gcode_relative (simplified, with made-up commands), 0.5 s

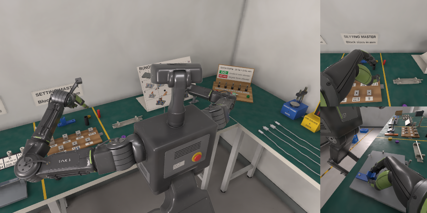R 327 -261 53, -66 -2 -75, -4 100 1, 12, tips 15 28 125, 24 56 126, 6 55 125, -10 43 56, -22 42 51. L 509 238 222, 15 -60 -79, -97 -24 -1, 36, tips 15 -22 124, 24 -72 125, 6 -74 125, -10 -40 66, -21 -39 59. Base. Camera -514 393 882, 70 -43 -57, -50 -86 2

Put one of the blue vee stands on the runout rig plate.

T1 G91 G1 X3.1 Y-0.2 Z7.8 A0.0 B0.0 C0.0 S36.6
T1 M100 (thumb) 0.7 -7.9 0.1
T1 M100 (index) 0.5 17.1 0.0
T1 M100 (middle) 0.1 17.0 0.2
T1 M100 (ring) -0.6 -1.4 4.2
T1 M100 (little) 0.3 -1.5 4.4
T2 G91 G1 X73.7 Y64.9 Z-61.2 A10.7 B1.7 C-6.3 S35.8
T2 M100 (thumb) -1.4 8.2 1.6
T2 M100 (index) 0.5 -3.8 1.5
T2 M100 (middle) 0.0 -1.4 1.5
T2 M100 (ring) 0.0 0.0 1.7
T2 M100 (little) 0.0 0.0 1.4
